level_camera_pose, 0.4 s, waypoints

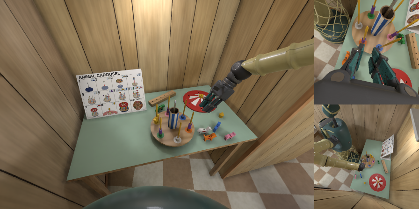R 261 466 483, -48 87 -11, -24 -1 97, 24. Base. Head 3 43. Camera 675, 0 68 73, 100 0 0
R565616371452587489476499597024 B500500500 E500500

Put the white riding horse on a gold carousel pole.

R570649365445584504508500600024
